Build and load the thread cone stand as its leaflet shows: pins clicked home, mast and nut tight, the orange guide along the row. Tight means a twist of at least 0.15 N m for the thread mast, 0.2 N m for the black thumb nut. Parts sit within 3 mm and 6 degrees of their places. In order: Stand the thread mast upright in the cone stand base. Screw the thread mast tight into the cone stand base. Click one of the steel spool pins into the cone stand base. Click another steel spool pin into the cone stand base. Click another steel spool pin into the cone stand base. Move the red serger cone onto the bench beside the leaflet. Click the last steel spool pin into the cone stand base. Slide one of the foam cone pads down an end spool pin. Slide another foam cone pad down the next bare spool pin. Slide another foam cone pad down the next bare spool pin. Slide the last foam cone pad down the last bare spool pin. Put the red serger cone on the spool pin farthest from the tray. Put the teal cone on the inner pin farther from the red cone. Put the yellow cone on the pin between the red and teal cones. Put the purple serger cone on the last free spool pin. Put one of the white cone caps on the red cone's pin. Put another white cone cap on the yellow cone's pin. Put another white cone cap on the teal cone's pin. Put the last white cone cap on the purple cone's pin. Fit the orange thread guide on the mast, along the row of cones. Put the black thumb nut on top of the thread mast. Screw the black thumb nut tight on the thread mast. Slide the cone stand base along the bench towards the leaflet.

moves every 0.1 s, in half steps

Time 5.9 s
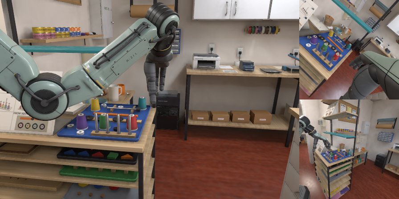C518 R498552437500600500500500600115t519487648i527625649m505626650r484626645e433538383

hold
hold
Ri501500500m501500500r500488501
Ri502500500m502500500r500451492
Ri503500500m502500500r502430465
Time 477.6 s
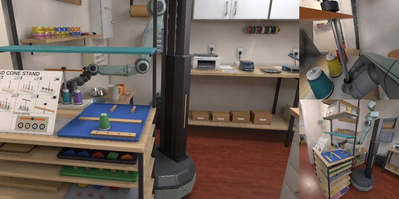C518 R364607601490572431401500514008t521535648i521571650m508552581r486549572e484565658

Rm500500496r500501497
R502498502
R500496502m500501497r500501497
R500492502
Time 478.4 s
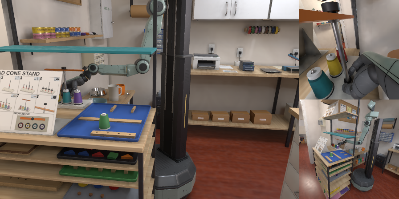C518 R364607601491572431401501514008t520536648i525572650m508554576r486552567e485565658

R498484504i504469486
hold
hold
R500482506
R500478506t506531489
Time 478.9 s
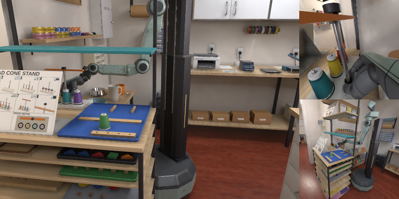C518 R364606601491572431401501514008t518536648i521572650m508554576r486552567e485565658

R498476506
R498474506
R498474506
Rt504531488
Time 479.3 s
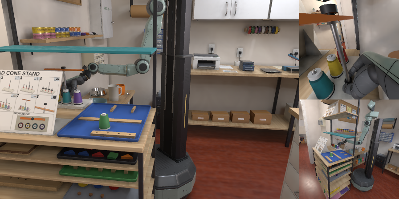C518 R364605601491572432401501514008t519536648i521572650m508554576r486552567e485565658

hold
hold
hold
R498476504
R496474500
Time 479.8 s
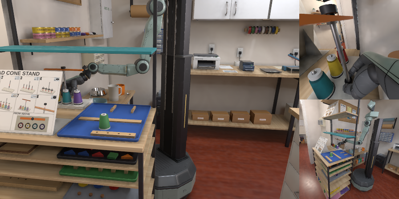C518 R364605601491572432401501514008t518536648i521572650m508554576r486552567e485565658

R496474498
R496476494
R495480492
R495484492
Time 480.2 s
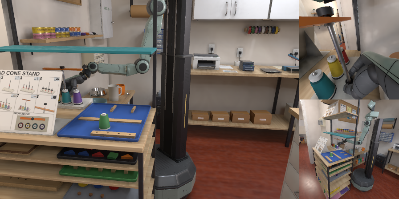C518 R364604600491572432401501514008t516536648i521571650m508554576r486552567e484565658

R493486489
R495488488t508532488i506471487
R501502492t505523491i503484492
R499502490t502492503i497515505m500499503r500499503
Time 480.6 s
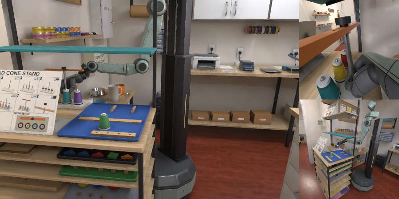C518 R363601597490572431401500514000t517546646i524557645m508554576r486552567e483565657

R497502492t502496503i498511505m500498514r500496513
Rt502500503i498507504r500497512
Rt501504501
Rt501506500i501495500
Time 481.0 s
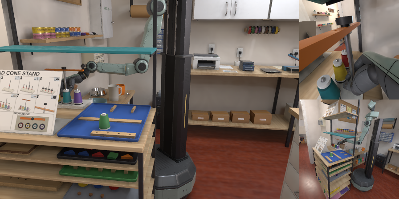C518 R363601596490572431401500514000t519543649i522567650m508552587r487548579e482564656

R500502496t500506500i500495500
hold
Rt501511496i502489495m500500499r500500498
Rt503523490i505478489m500500497r500500496
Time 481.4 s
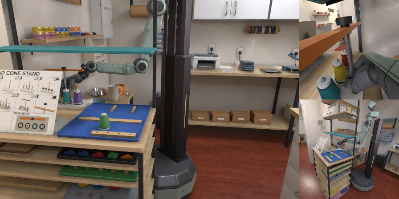C518 R363601596490572431401500514000t519547649i522562650m508552588r486549579e482564656

Rt503527488i504477489
Rt503521490i504482490r500500499
Rt501502497i501501498m500499501r500500502
Rt500483500i498521502m500500502r500500503
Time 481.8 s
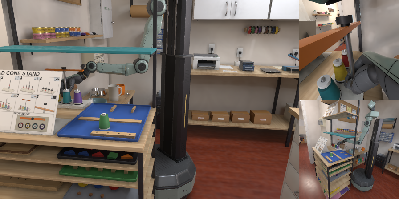C518 R363602596490572431401500514000t520548648i523561649m508553586r486549576e482564656

Rt499476501i497524502r500500503
Ri497520502m500500503
Rt500491501
Rm500499503
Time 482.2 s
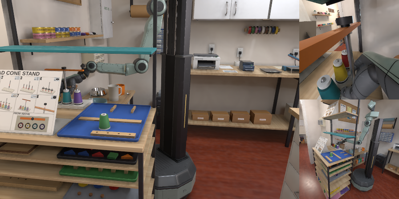C518 R362601596490572431401500514025t519526648i520586651m508553588r486549580e482564656

Rt501501500
hold
Rt500501500
R504502506
R508502519
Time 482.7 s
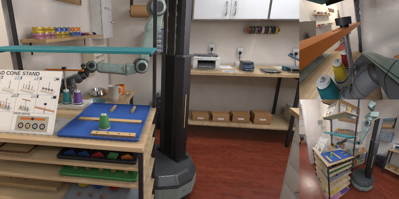C518 R363601597490572431401500514023t519527649i520586651m508552591r486549580e482564657

R509502531
R509502537m500500499
R511506539
R515512539502502500500
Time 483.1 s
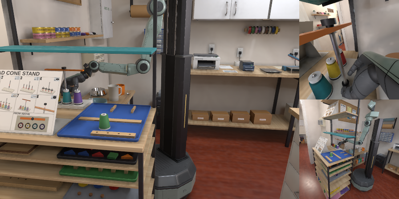C518 R365602606490572431401500514023t519527649i520586651m508552590r486549580e486565659

R517522535
R516528527502500500500
R509534517502500500500
R502536506
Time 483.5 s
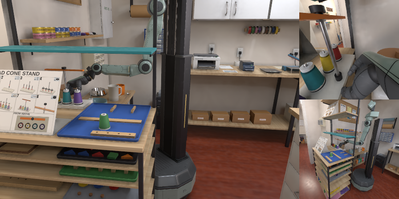C518 R368608611490573432401499515023t519527649i520586651m508552590r486549580e489566661

R500538500t500501500
R500538498
R500530494
R499518490
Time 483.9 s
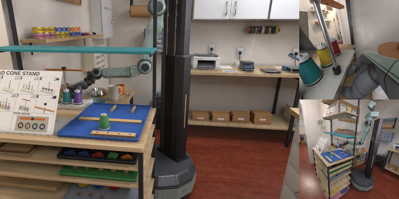C518 R368616610490573432401500515023t520528649i520586651m508552590r486549580e489566660

R499508490
R499502488
R499496488
R499492492
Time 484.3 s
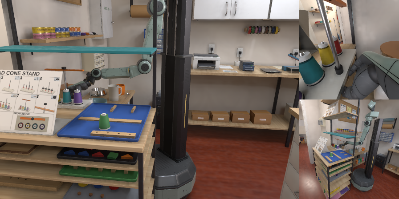C518 R368617608490573433401500515023t518528649i519586651m508552590r486549580e488566660

R500488494
R498484494500500500500i500499499
R498480494t503499500
R498474494
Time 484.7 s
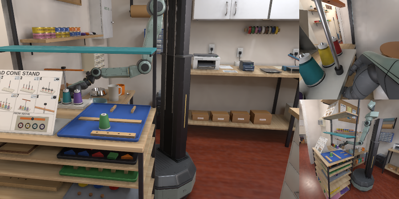C518 R368616608490574433401501515023t517528648i519587650m508552590r486549580e488566660

R498474494i501498500
R498474494t503501500i500498500
R498478494t503506499i501494499m500500498r500500499
Rt503511498i502489498m500499496r500500496
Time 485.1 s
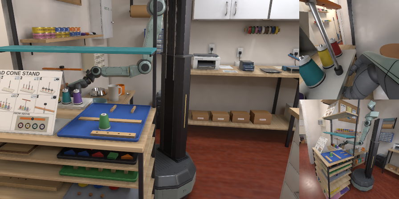C518 R368613608490574433401501515022t517529648i519586650m508552589r486549579e489566660

hold
Rt503507499m500500496r500500496
Rt503500500i501494499m500500496r500500497
R499486492t502497501i500497500m500500496r500500497
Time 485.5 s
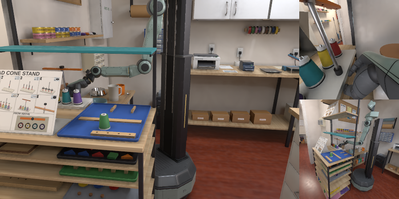C518 R368613608490574433401501516013t518535647i520583650m508552583r486549574e488566660

R497486486t502496501i500498500m500500497r500501497
R497488482t502496501i500498500m500501499r500501499
R496488480t502496501i500499500m500501501r500501501
R496488480t502496501m500501503r500500503
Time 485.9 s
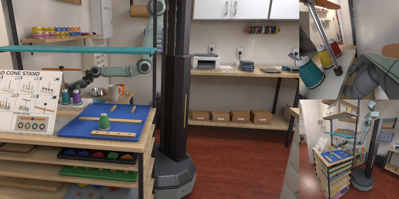C518 R367613606490574433401501516016t517533648i520584650m508552582r486550572e488566659

R497488482i500499500m500500503r500499503
R497488484t502496501m500500503r500499503
R497486484i500499500m500500503
R497486486r500500502
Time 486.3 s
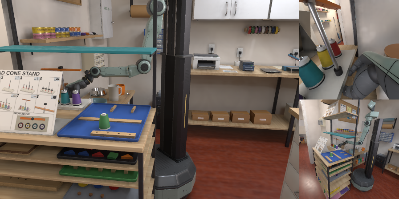C518 R367613604490574433401501515018t517531648i520584650m508552585r486549576e487566659

hold
R499488490i500499499m500500501
Rr500500501
Rm499500501
R498490494i500499500
